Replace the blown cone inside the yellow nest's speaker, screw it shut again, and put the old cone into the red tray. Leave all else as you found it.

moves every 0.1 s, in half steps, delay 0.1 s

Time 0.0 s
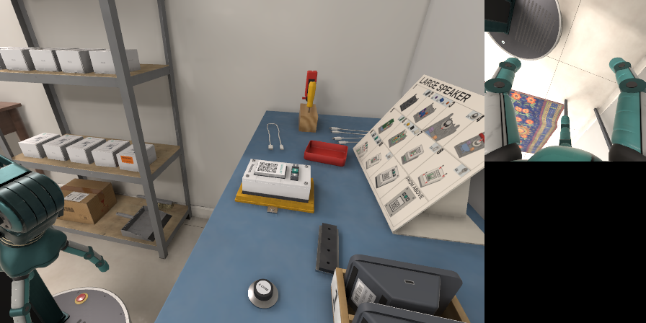C529 R408610323500600500593500462148t500416653i573542653m427542653e368526337

hold
R511490496498490493500t500506500i495497500m505497500
R526476490492476481500t500512500i490494500m510494500
R539462483488462470500t500511500i490494500m510494500
R549452477487454464500t500509500i491495500m509495500
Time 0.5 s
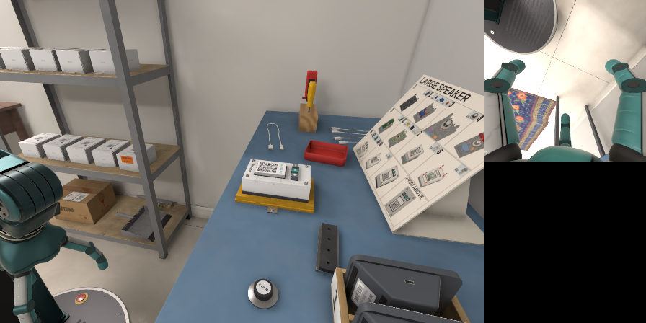C529 R412607321509600497596490474134t500425653i565538653m435538653e366527338

R555440475487448464500t500506500i491495500m509495500
R561428474485444468500t500505500i491495500m509495500
R561418474485444473500t500505500i491495500m509495500
R563410475486446479500t500507500i491495500m509495500
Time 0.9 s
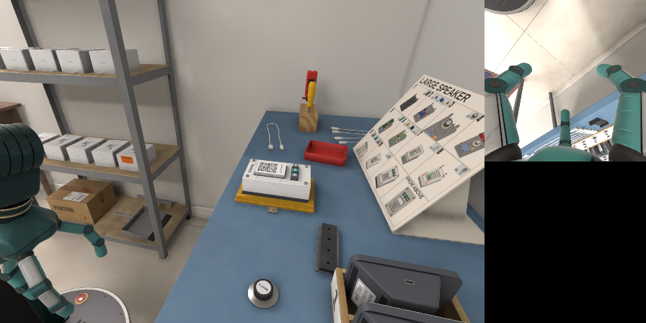C529 R425593316535594496593466514112t500433653i555532653m445532653e359528341

R557412476488450483500t500508500i491495500m509495500
R550418481490456487500t500508500i490494500m510494500
R540434485493466492500t500508500i496498500m504498500
R530450488494476495500t500508500i496498500m504498500
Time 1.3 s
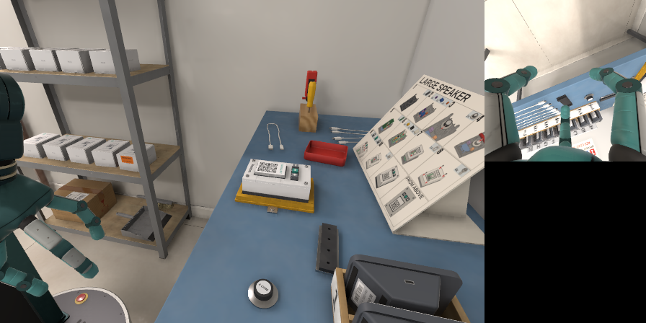C529 R437574311545589504578458547090t500442653i544525653m456525653e362527340

R518470494495484496500t500508500i497498500m503498500
R508488499t500503500
Rt500508499i487492498m513492498
R500500500t500502500i499499500m501499500
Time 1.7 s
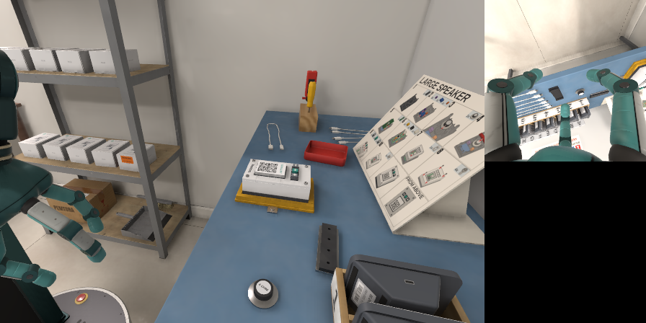C529 R440569310546588506572458555080t500450653i541523653m459523653e366527338

Rt500503500
B500500502
B501500508
B503500517
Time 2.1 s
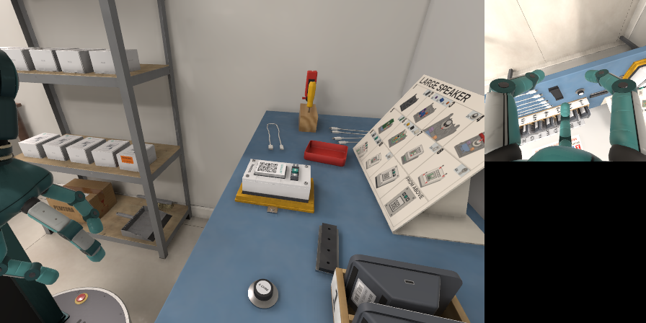C529 R440569311547588506572458555075t500454653i539523653m461523653e366527338

B505500525
B506500533
B507500541
R502500501 B508500548
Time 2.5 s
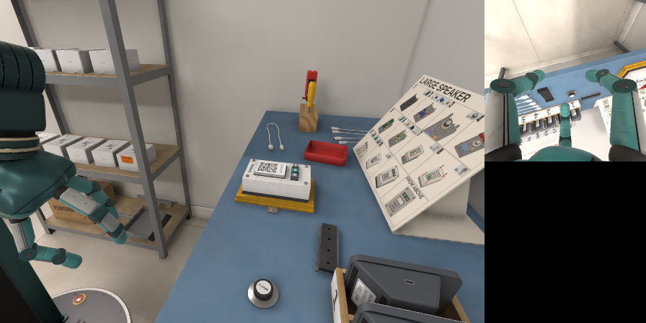C529 R445569319546588510567458561076t500454653i540523653m460523653e368527340

R500500503 B509500554
B511501560
B512501566
B513501571
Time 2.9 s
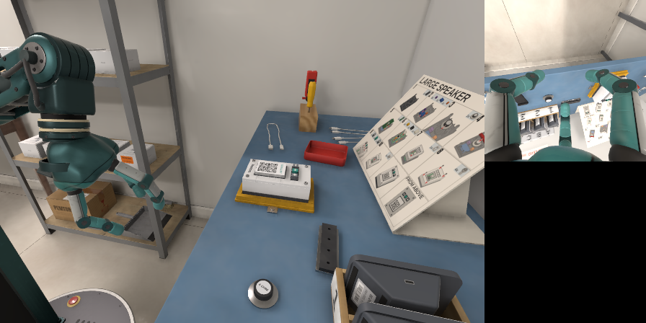C529 R453569337544588517556458571076t500454653i540523653m460523653e373527345

B513501575
B514501579
B514501582
B514501584
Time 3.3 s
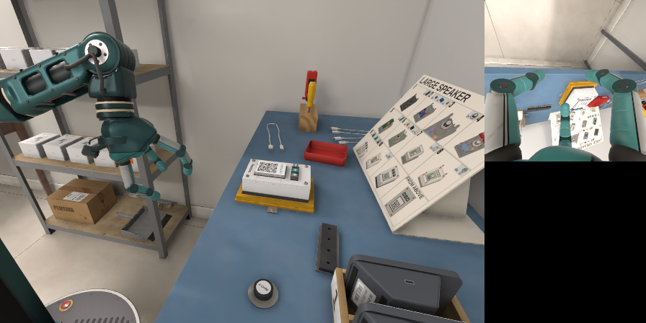C529 R459569363539588526539458582076t500454653i540523653m460523653e379527353

B515501585
B515501584
B515501584
B514501583
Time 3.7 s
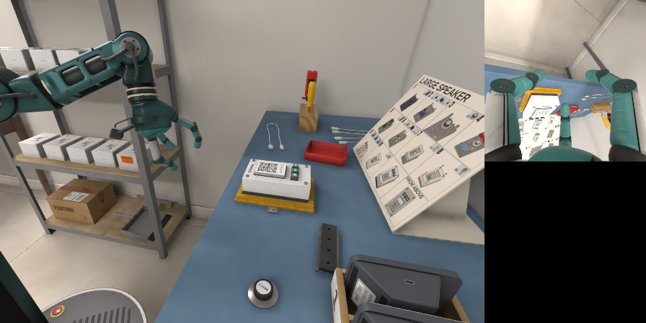C529 R458569393531588535517458589076t500454653i540523653m460523653e383527363

B514501582
B514501579
B513501574
B512501570
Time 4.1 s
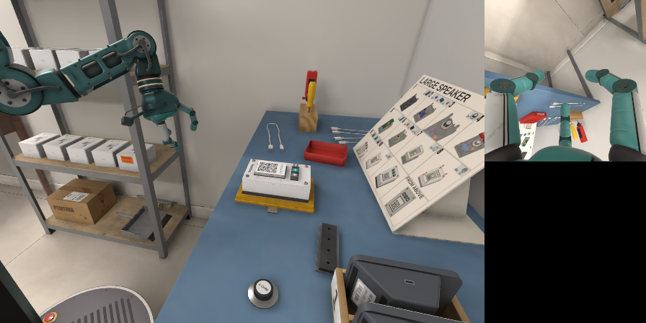C529 R450569420522588542496458591076t500454653i540523653m460523653e385527374

B512501565
B511501559
B509501552
B508501545
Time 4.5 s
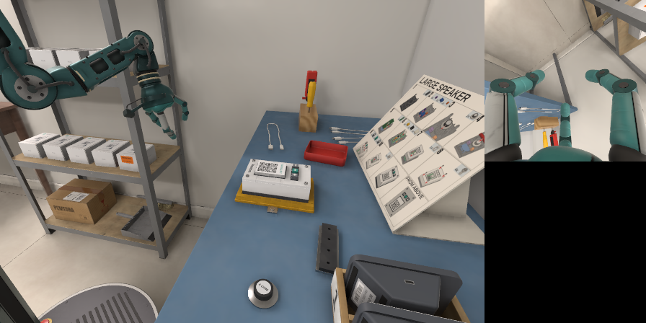C529 R440569440514588545479458588076t500454653i540523653m460523653e384527382

B507501538
B505501530
R501500498 B504501522
B502500514
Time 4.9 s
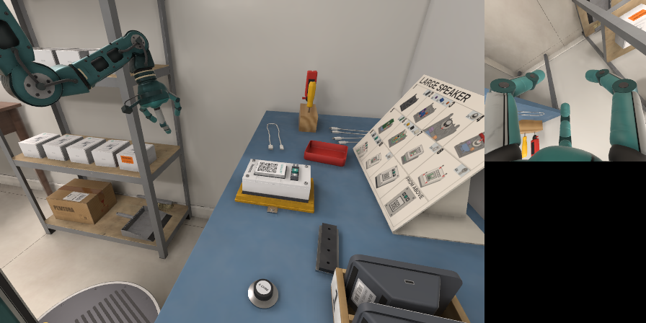C529 R432569450509588546470458586076t500454653i540523653m460523653e383527387

R501500498 B501500506
B504500500
B511500497
R502500501 B520500493
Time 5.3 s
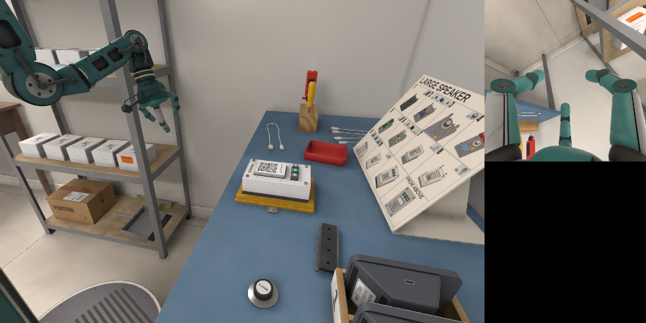C529 R432569452508588546468458585076t500454653i540523653m460523653e383527389

B529500489
B538500486
B546500484
B552499482
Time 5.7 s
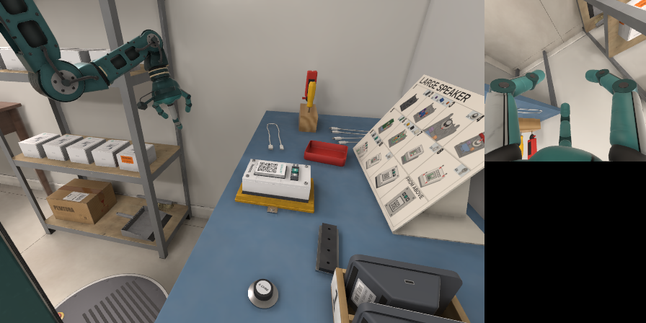C529 R442569461509588546470458586076t500454653i540523653m460523653e391527397

B557499480
R503500500 B562499480
B567499479
B570498477
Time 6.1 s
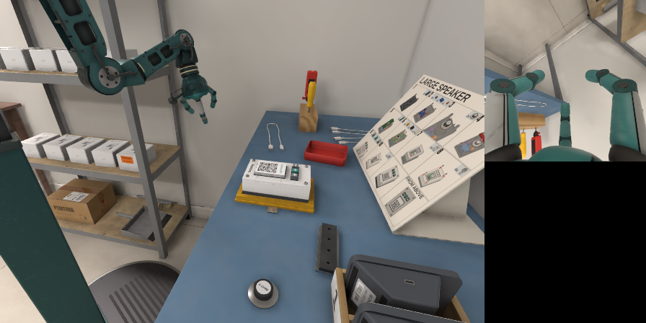C529 R464569475512588546475458587076t500454653i540523653m460523653e408527414

B571498477
B572498478
B572499479
B570499479
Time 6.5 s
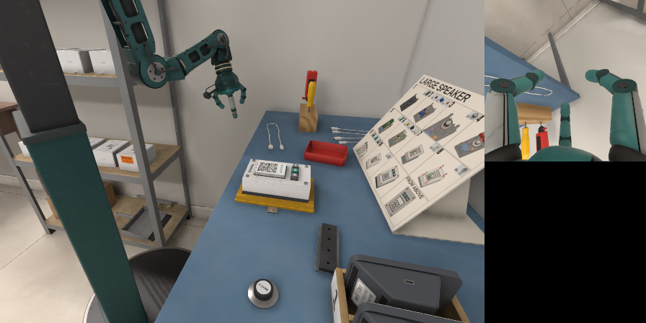C529 R492569491515588544481458589076t500454653i540523653m460523653e432527433

B566499479
R498500499 B562499480
B557499482
B552499484
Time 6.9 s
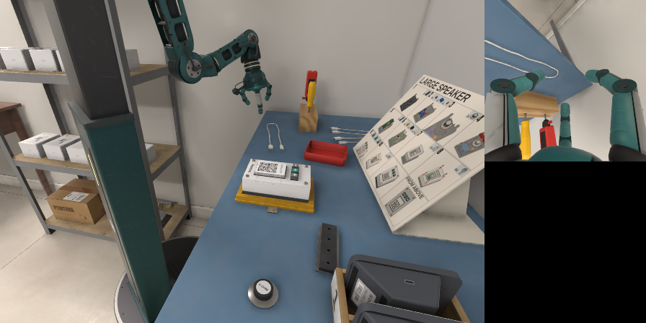C529 R518569504517588543486458590076t500454653i540523653m460523653e454527451

B545499487
B537499489
B528499492
B520500495
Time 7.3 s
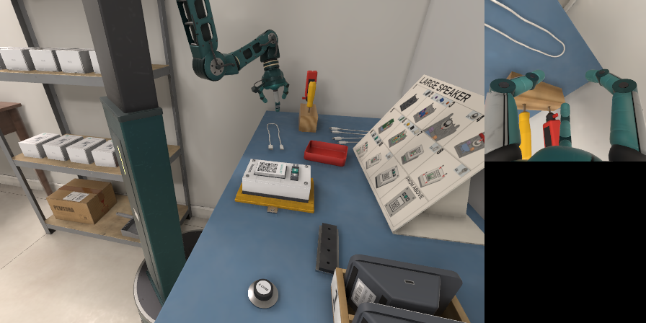C529 R535569512519588543490458590076t500454653i540523653m460523653e471527461

B511500498
hold
hold
hold
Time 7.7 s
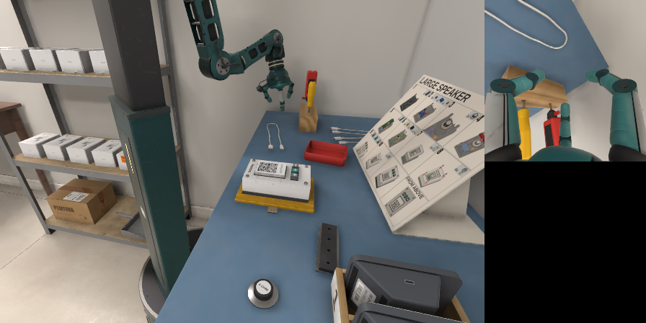C529 R539569513519588543491458590076t500454653i540523653m460523653e476527465

hold
hold
R518474509492484491500
R535444517484466485500
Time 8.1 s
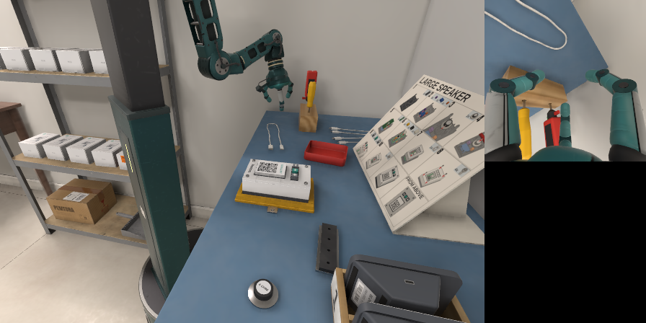C529 R539569513520588542490459591076t500454653i540523653m460523653e476527464

R547422524478454480500
R556412526473450479500
R565408524468450482500
R571410520465454490500
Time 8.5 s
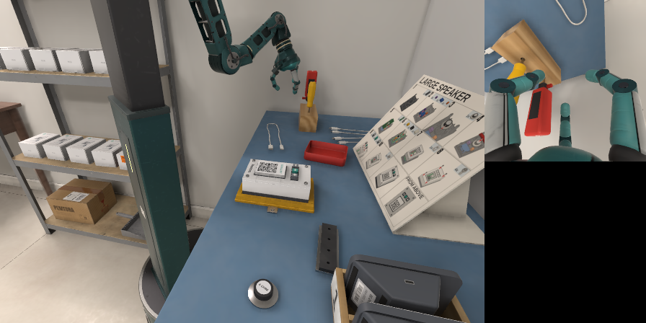C529 R550552518520592533455479586076t500454653i540523653m460523653e484523473

R578414518463460502500
R582420516464466510500
R583432514466472517500
R575448511470480519500
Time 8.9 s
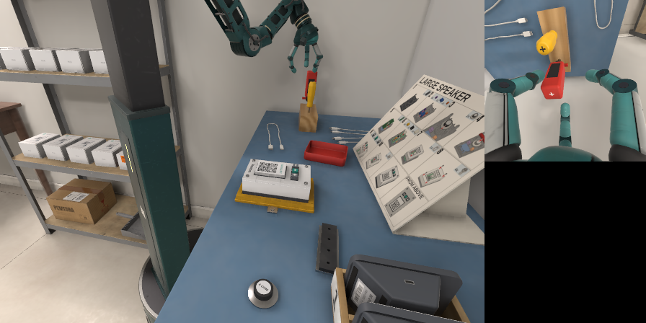C529 R566534521510599512432498573076t500454653i540523653m460523653e501511487

R549484506480490515500
R523516503491496508500
R506522499
hold
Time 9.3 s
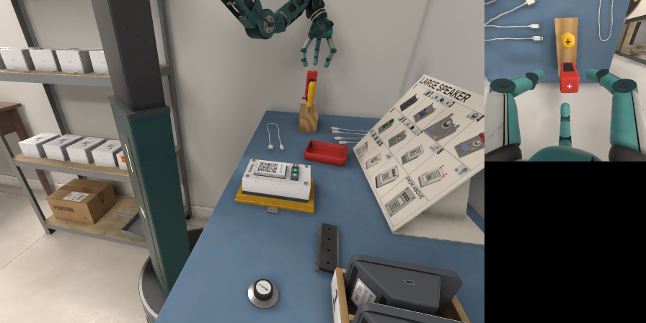C529 R575532522499600500426500568076t500454653i540523653m460523653e514497495

hold
hold
hold
hold
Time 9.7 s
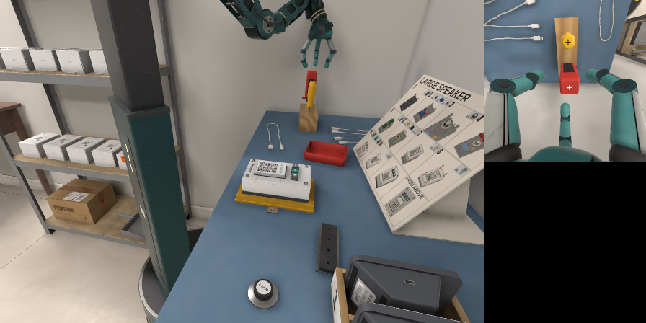C529 R575533522500600500427500568076t500454653i540523653m460523653e514498495

hold
hold
R496514515500498500500t500505500i495497500m505497500
R493528525500496500500
R493546525500496500500t500505500
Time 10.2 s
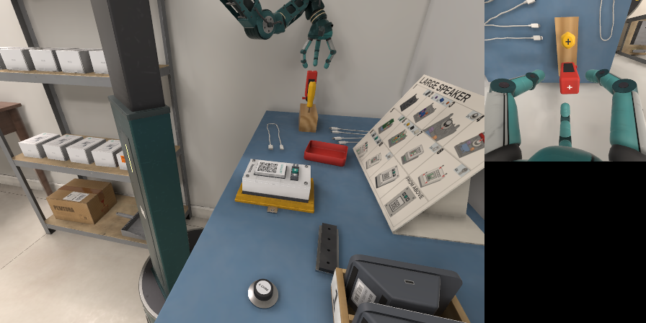C529 R575534523500600500426500567074t500455653i539523653m461523653e513498495

R496558518t500504499i495497499m505497499
R499568507500498500500t500514497i484491495m516490495
R500572500t500504499i495497499m505497499
R500572497t500499501i503501501m497501501
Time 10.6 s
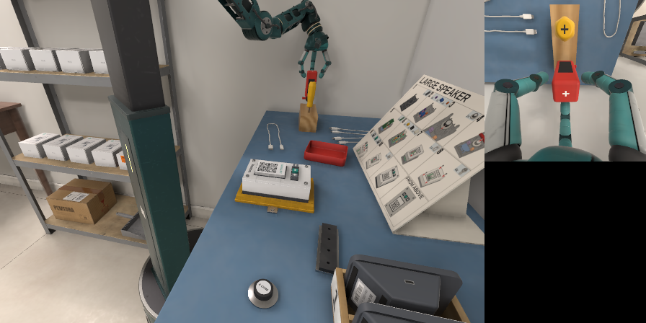C529 R574545527499600500425500566056t500463652i531518652m469518652e511499496

R498572499t500494501i508504502
R500562500
R500550500t500499500i502501500
R500526500
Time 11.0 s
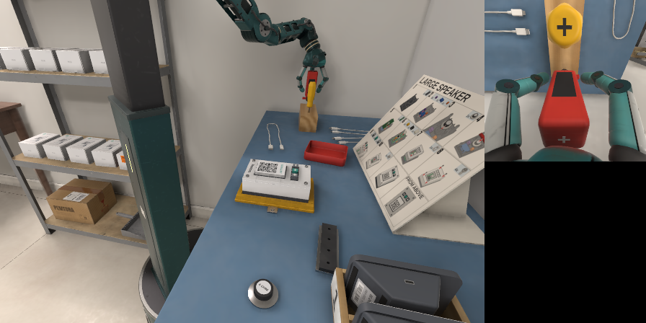C529 R574560526499600500425500566060t500461652i533519652m467519653e511500495

R500508500
hold
hold
Rt500502500i498499500m503498500
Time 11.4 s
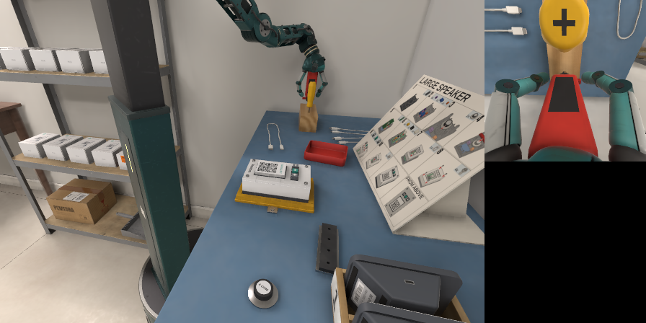C529 R574564526500600500425500566061t500462652i534519652m467519653e511500495

Rt500504500i496498500m505497500
Rt500504500
Rt500504500i496498500m505497500
Rt500504500i496498500m505497500
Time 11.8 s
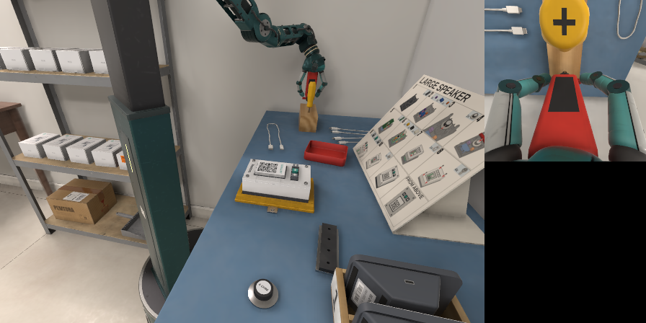C529 R574564526500600500425500566052t500465652i530518652m471517653e510500495

Rt500499500i496498500
Rt500499500i496498500m505497500
Ri496498500m505497500
Ri501500500
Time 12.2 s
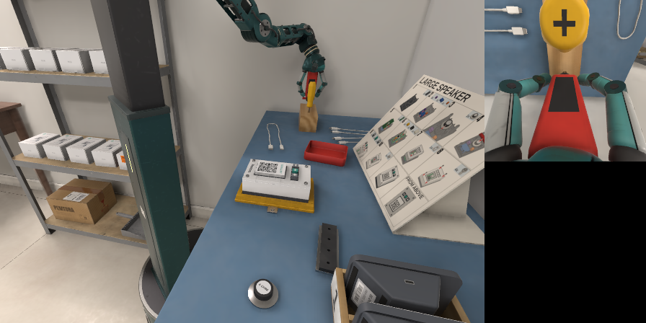C529 R574564526500600500425500566046t500465652i527516652m477513653e510500495

Ri499500500m501499500
Rt500513496i484491493m516491492
Rt500526489i469482482m530483480
Rt500534484i460477472m539478469
hold
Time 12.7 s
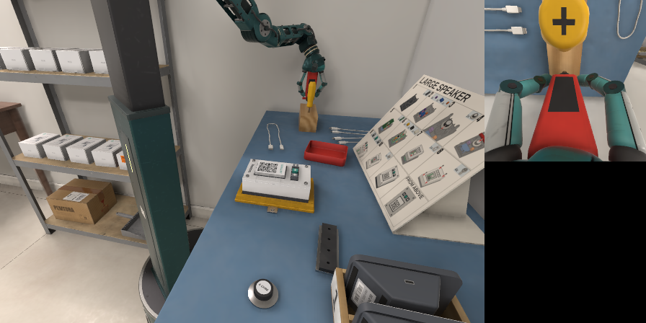C529 R574564526500600500425499566039t500468651i525514652m480511652e510500495

Rm537479471
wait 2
R500488497
R500474497
R500452500498500499500
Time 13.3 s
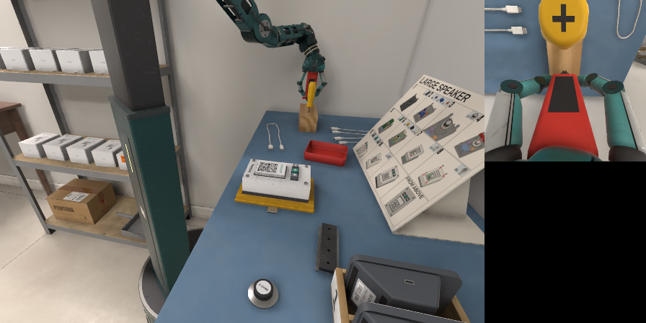C529 R574563526500600500425499566038t500468651i524514651m481511651e510500495

R500434500
R500420500
R500416500
R499416502502502501500
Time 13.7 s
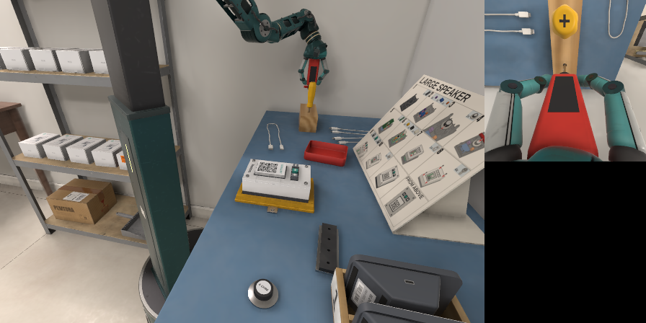C529 R574549526500600500425500566038t500468651i524514651m481511651e510500495

R499424507506506499500
R498464519517524498500
R494508533530544498500
R490532538537556498500
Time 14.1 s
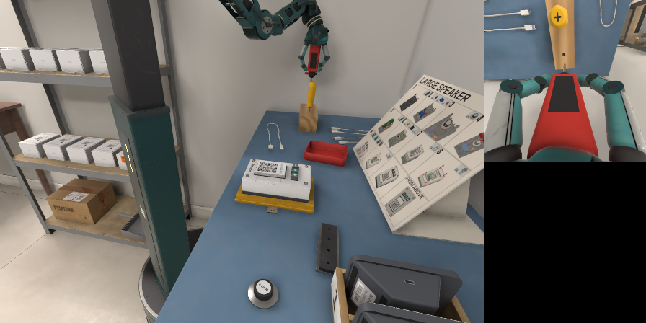C529 R573538529502600509433495574038t500468651i524514651m481511651e512498496

R490538535537558498500
R488542529534558502500
R486544524532560502500
R482548519529562502500
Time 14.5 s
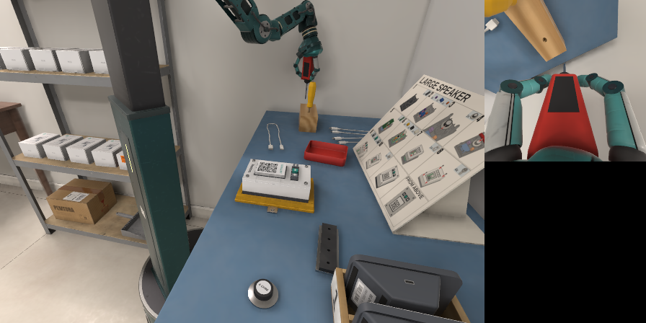C529 R571547537511594532469473591038t500468651i524514651m481511651e510501494

R481546518528562504500
R479544514525562507500
R476542511525562507500
R471538508525562510500t500532484m536480472
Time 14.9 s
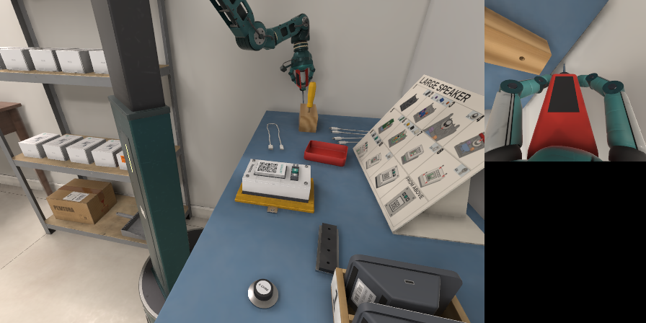C529 R568557542526587541513455588038t500468651i524514651m481511651e506506491

R467530507524562511500
R462522506524562514500
R458518505525562517500
R449514503525560520500
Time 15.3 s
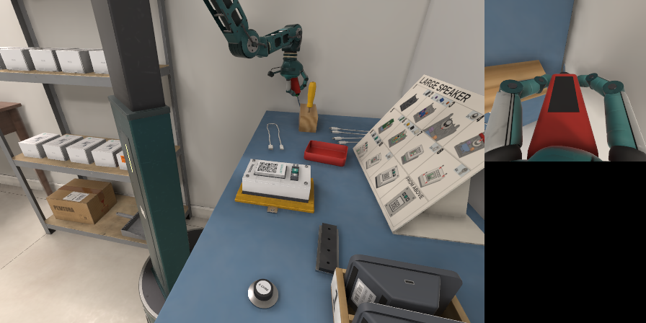C529 R561563543538582542553443563038t500468651i524514651m481511651e500512487

R439508500525556523500
R427500493528554529500
R417496486530552534500
R406494474527546537500
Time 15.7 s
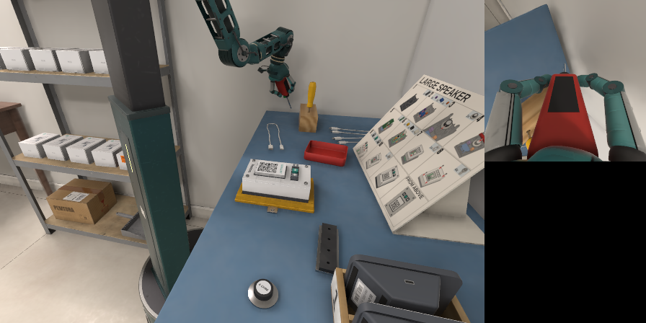C529 R547565543540582541582448523038t500468651i524514651m481511651e491519480

R396492464526540538500
R395496453523534539500
R399502444519532538500
R407514437510532539500
